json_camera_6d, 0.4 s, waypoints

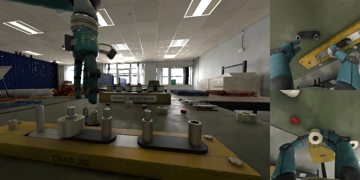R 316 65 147, 1 100 5, -36 -5 93, 30, tips 0 -24 145, 12 23 146, -12 23 146. L -121 12 240, -1 100 5, 64 4 -77, 82, tips 0 50 145, 12 -49 146, -12 -49 147. Base. Camera 101, 0 -100 -5
{"right": {"position": [0.316, 0.065, 0.147], "rotation": [-0.935, 0.023, -0.355, -0.356, -0.046, 0.933], "gripper": 0.030, "thumb": [0.000, -0.024, 0.145], "index": [0.012, 0.023, 0.146], "middle": [-0.012, 0.023, 0.146]}, "left": {"position": [-0.121, 0.012, 0.240], "rotation": [0.771, -0.028, 0.637, 0.637, 0.043, -0.769], "gripper": 0.082, "thumb": [0.000, 0.050, 0.145], "index": [0.012, -0.049, 0.146], "middle": [-0.012, -0.049, 0.147]}, "base": [0.000, 0.000, 0.000]}

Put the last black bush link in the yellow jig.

{"right": {"position": [0.251, 0.035, 0.151], "rotation": [-0.938, 0.019, -0.345, -0.346, -0.048, 0.937], "gripper": 0.015, "thumb": [0.000, -0.012, 0.141], "index": [0.012, 0.014, 0.144], "middle": [-0.012, 0.014, 0.143]}, "left": {"position": [-0.125, 0.033, 0.265], "rotation": [0.702, -0.036, 0.711, 0.712, 0.044, -0.701], "gripper": 0.083, "thumb": [0.000, 0.051, 0.145], "index": [0.012, -0.049, 0.146], "middle": [-0.012, -0.049, 0.147]}, "base": [0.000, 0.000, 0.000]}
